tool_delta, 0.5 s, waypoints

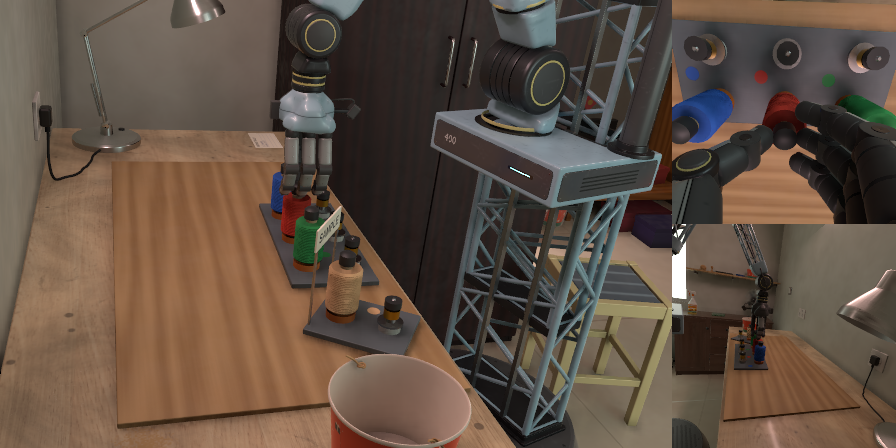R -18 481 1250, 0 100 0, 26 0 -97, 22, tips 0 -23 175, 30 19 177, 0 23 179, -30 17 177. Camera 623, 4 41 91, 99 -11 0

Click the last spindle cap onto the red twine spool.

R500500501500500500499t500499500i500500500m500501500r500501500
